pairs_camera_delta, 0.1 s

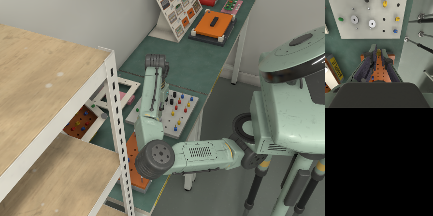R -21 19 1362, 1 70 71, 91 28 -29, 11. Base. Camera 1094, 0 -71 -71

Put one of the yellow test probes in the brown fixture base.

position x=-34 y=+32 z=-32 rotation rx=-0.3 ry=-0.1 rz=+0.1 grip=-11 | base forward=+0 left=+0 turn_left=+0.0
